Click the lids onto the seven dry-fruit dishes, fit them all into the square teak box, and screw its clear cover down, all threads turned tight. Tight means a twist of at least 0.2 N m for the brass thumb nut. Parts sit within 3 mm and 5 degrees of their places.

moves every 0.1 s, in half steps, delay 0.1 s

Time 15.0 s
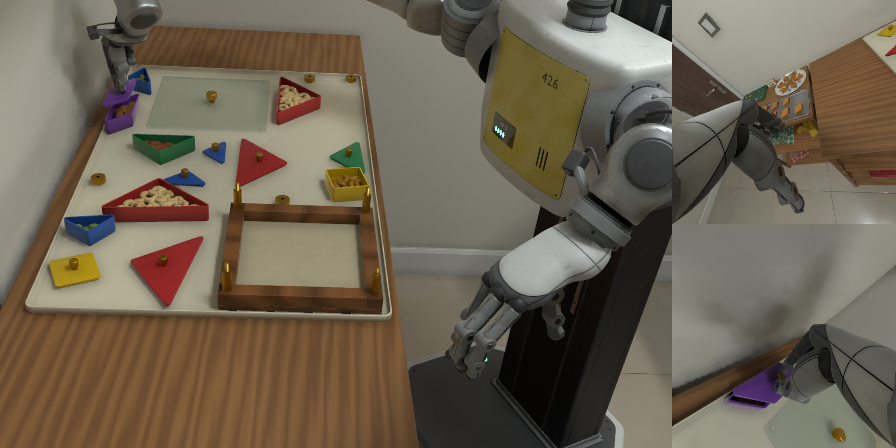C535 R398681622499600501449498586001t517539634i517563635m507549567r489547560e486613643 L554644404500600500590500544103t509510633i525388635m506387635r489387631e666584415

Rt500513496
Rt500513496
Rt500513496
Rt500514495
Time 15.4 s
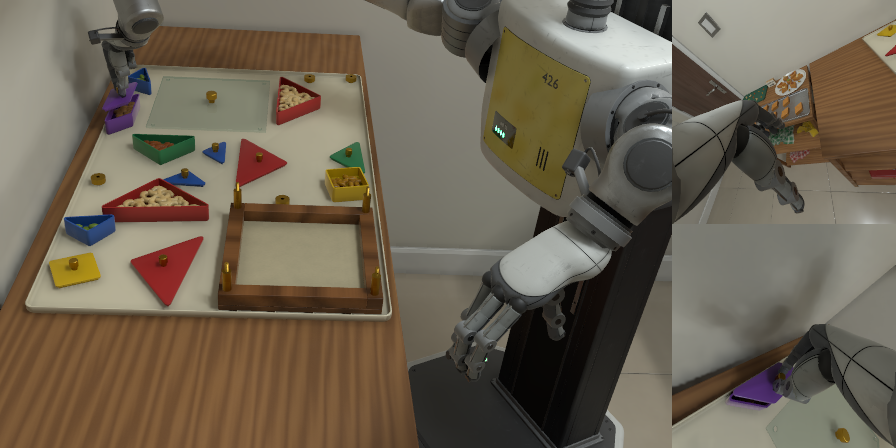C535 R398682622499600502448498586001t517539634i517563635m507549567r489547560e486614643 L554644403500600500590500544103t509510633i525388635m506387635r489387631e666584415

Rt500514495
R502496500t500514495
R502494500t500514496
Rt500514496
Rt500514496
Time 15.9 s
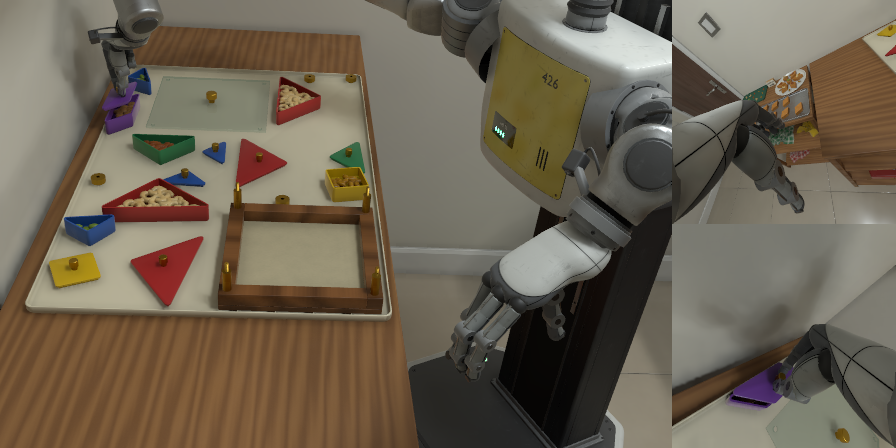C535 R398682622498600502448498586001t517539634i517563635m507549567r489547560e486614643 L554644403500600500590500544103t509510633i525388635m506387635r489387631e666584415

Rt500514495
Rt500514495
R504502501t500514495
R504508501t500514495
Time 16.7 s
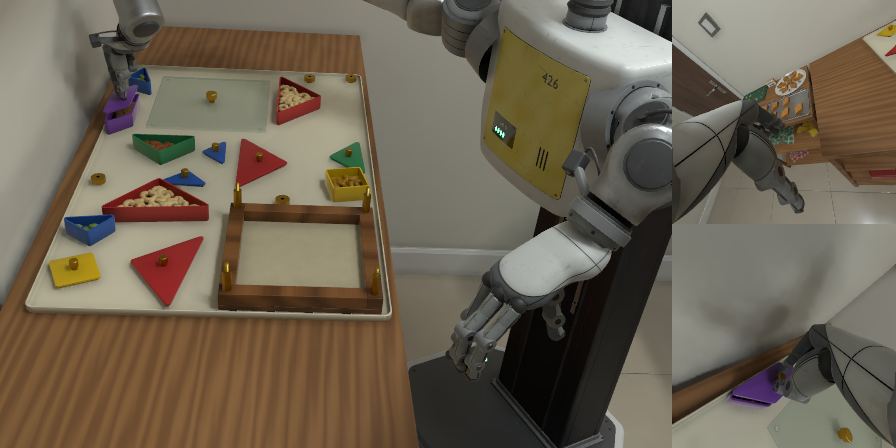C535 R398684622498600502449498586001t517539634i517563635m507549567r489547560e486615643 L554644403500600500590500544103t509510633i525388635m506387635r489387631e666584415

R504516501t500514496
R502518500t500514496
R502518498t500514496
R502518498t500514495
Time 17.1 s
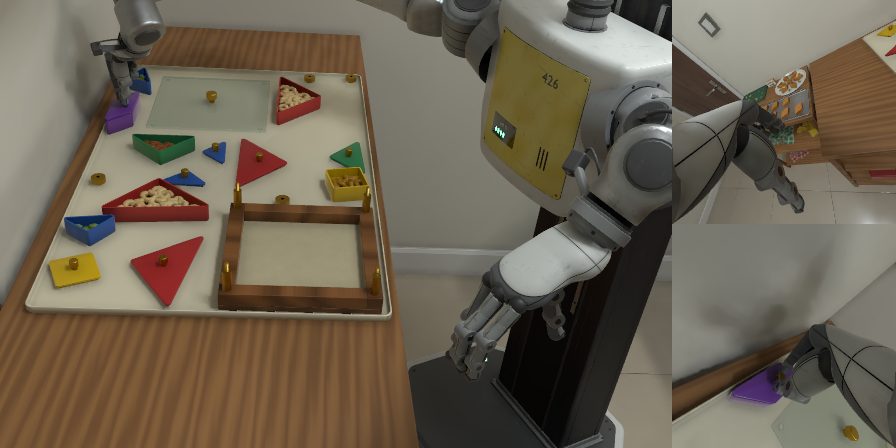C535 R398688622499600502449498586001t517539634i517563635m507549567r489547560e486617642 L554644403500600500590500544103t509510633i525388635m506387635r489387631e666584415

R502526500t500513496
R500532500t500512496
R500534502t501513496
Rt501513496
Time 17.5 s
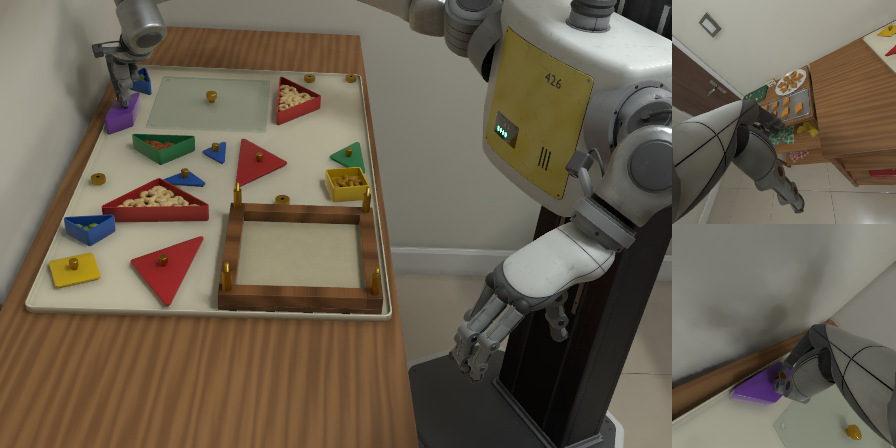C535 R399688622497600501449498586000t517540634i517564635m507549567r489547560e486617642 L555644403499600500590500544103t509510633i525388635m506387635r489387631e666584414

Rt501513496
Rt501513496
Rt501513496
R500528502t501513496
R500518502t501513496
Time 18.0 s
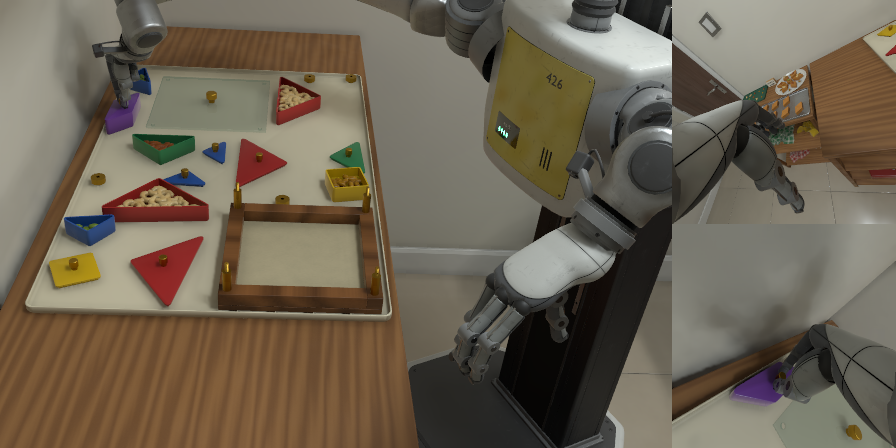C535 R399688622497600501449498586000t517540634i517564635m507549567r489547560e486618642 L555644403500600500590500544103t509510633i525388635m506387635r489387631e666584414

R500506502t501513496
R502496500t501513496
R502486500t501513496
R502478500t501513495
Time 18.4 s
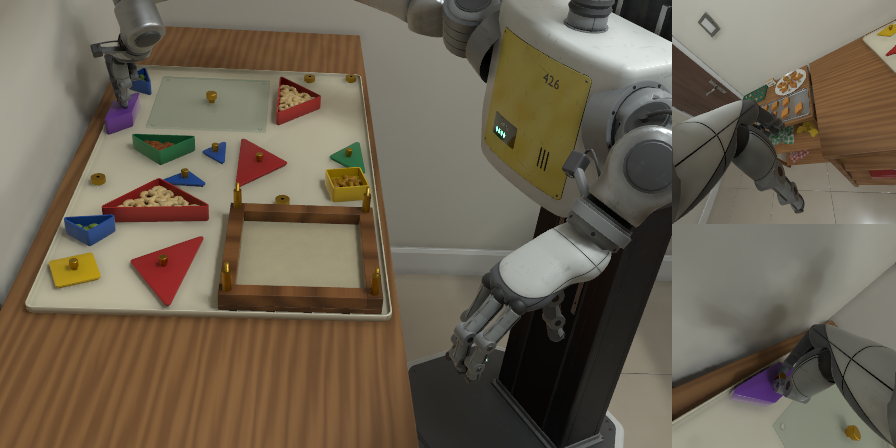C535 R398688622499600501449498586001t517540634i517564635m507549567r489547560e486617642 L554644403500600500590500544103t509510633i525388635m506387635r489387631e666584414

R504480501t501514495
R504488501t501514495
Rt501514495
Rt501514495
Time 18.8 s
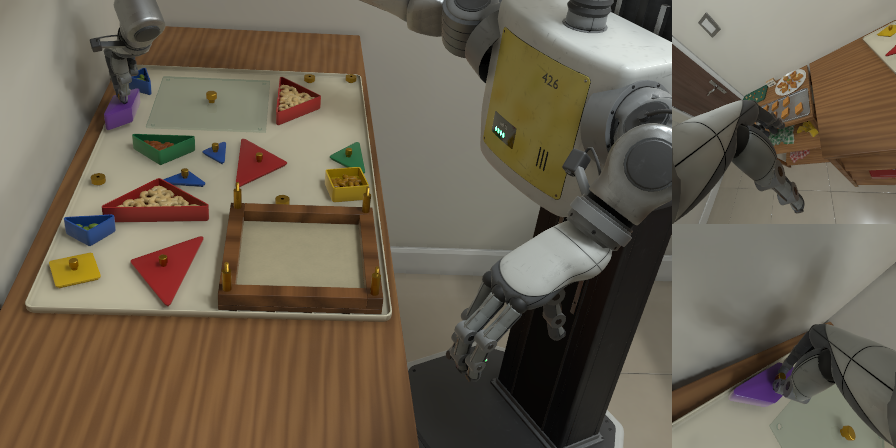C535 R398685622498600502449498586001t517539634i517564635m507549567r489547560e486616643 L554644403500600500590500544103t509510633i525388635m506387635r489387631e666584415

Rt501514495
Rt501514495
Rt501514495
R504502501t501514495
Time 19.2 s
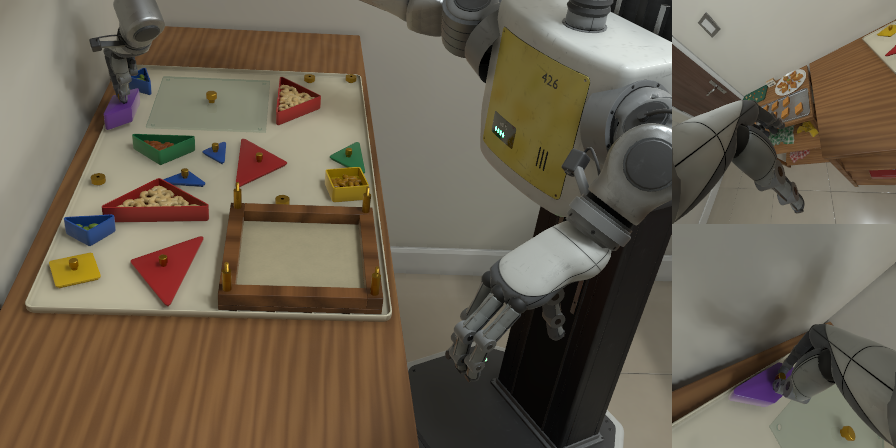C535 R398685622499600502449498586001t517539634i517564635m507549567r489547560e486616643 L554644403500600500590500544103t509510633i525388635m506387635r489387631e666584415

R502510500t501514495
R502512500t501514495
R502510500t501512496i502488496
R502504498t501505499i501495499
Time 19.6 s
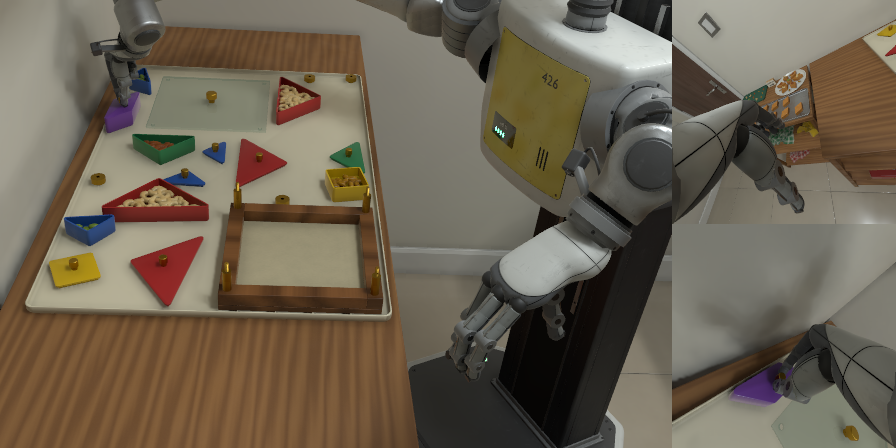C535 R398688622499600502449498586001t517539634i517564635m507549567r489547560e486617642 L554644403500600500590500544103t509510633i525388635m506387635r489387631e666584415

Rt500499500i500501500
R502498500
R502496500t500499500
R502494500t500499500i500501500
R502492500t500498500i500502500
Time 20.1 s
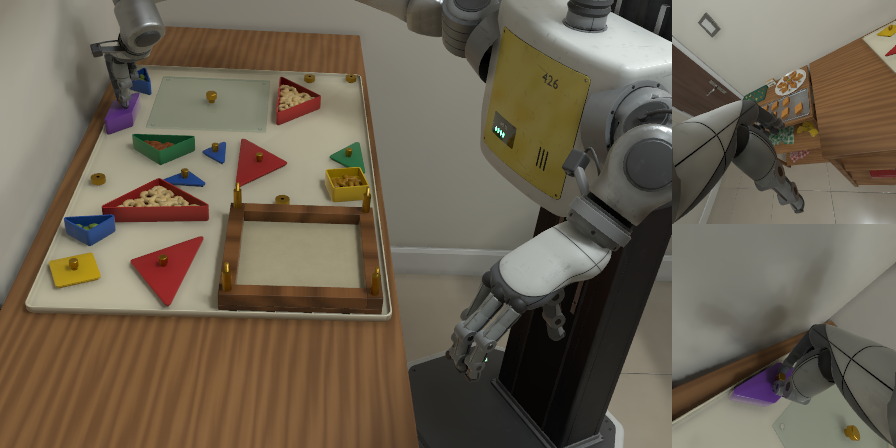C535 R398688622499600502449498586003t516537634i517566636m507549567r489547560e486617642 L554644403500600500590500544103t509510633i525388635m506387635r489387631e666584415

Rt499494500i499506500m500500502r500499502
Rt498491500i499508500m500499505r500498506
Rm500497506r500497507
Rm500500506r500498507
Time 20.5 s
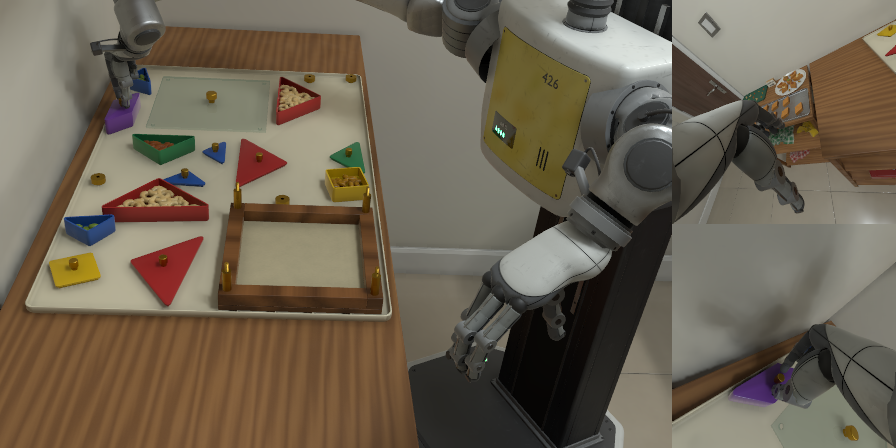C535 R398687622499600502449498586013t515530634i516572636m507548571r489545564e486616642 L554644403500600500590500544103t509510633i525388635m506387635r489387631e666584415

Rm500500503r500499505
R502496500t500499500m500500502
R502482500m499500502r500500502
R504466499
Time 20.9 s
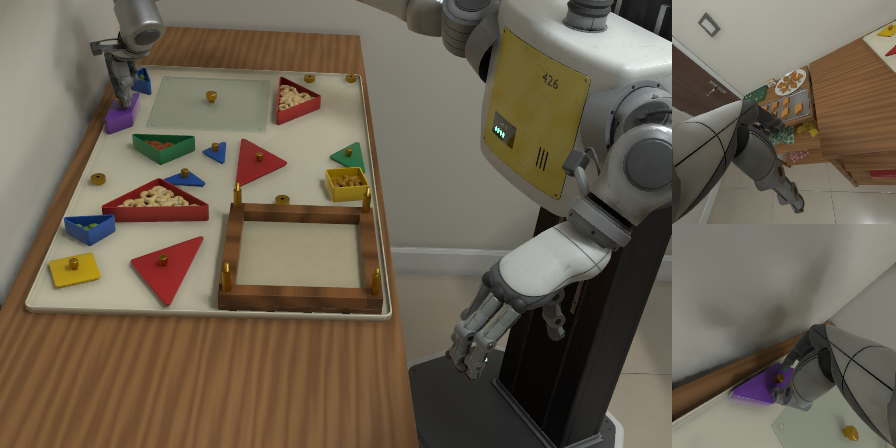C535 R398687622499600502449498586017t515528634i516575636m507547575r489544570e486616642 L554644403500600500590500544103t509510633i525388635m506387635r489387631e666584415

R515462494500504500500m500500502
R529466486500510500500t500502500i500497500m500500504
R549474474500520500500t500504499i500494499
R569480461500528500500t500501500i500497500e497484493
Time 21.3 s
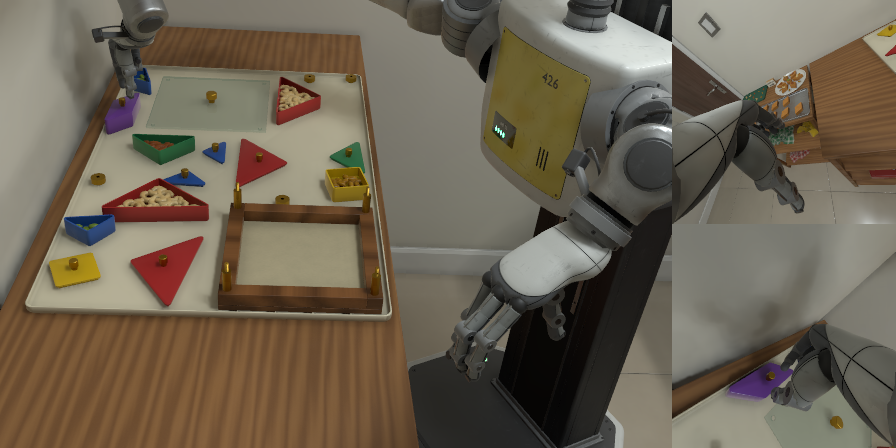C535 R402680620498600501454498589015t515528634i516574636m507547578r489544571e487613644 L554644404500600500590500544103t509510633i525388635m506387635r489387631e666584415

R581488452498534498500t500501500e497486491
R587492449498536498500
R592496448498538498500
R590498448498538498500e489498482
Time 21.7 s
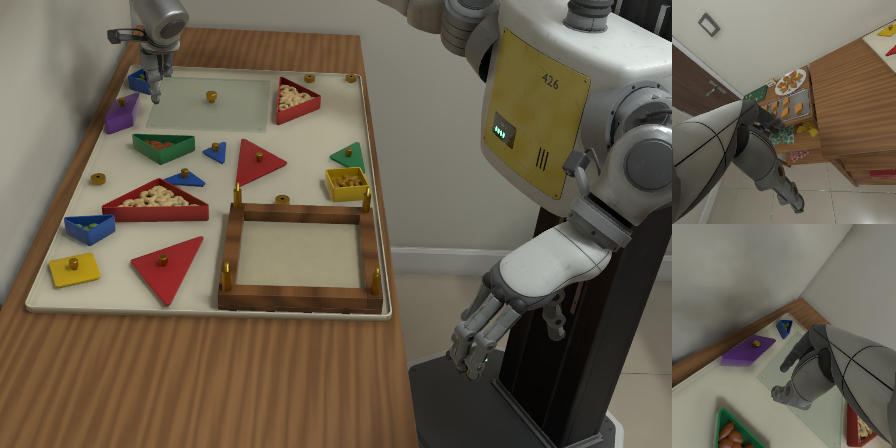C535 R420677609498600501478499597013t515530634i516572636m507547580r489544571e487610643 L554644403500600500590500544103t509510633i525388635m506387635r489387631e666584415

R587504449499536496500e488486476
R583508451499534496500e487476469
R578512456501532496500e487480469
R571518461499530496500e487482469
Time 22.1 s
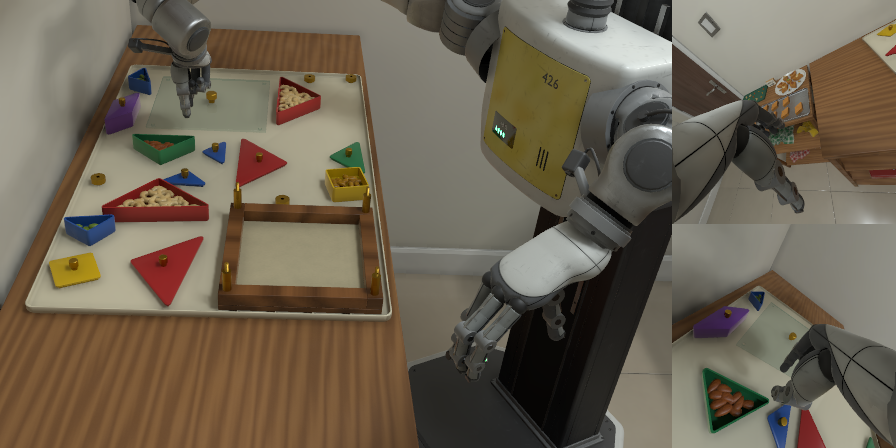C535 R438679598498600501504499600013t515530634i516572636m507547580r489544571e486607640 L554644403500600500590500544103t509510633i525388635m506387635r489387631e666584415

R560530467498526498500e487486469
R547538475498520498500e488500476
R527538484498512498500e489512482
R511532494
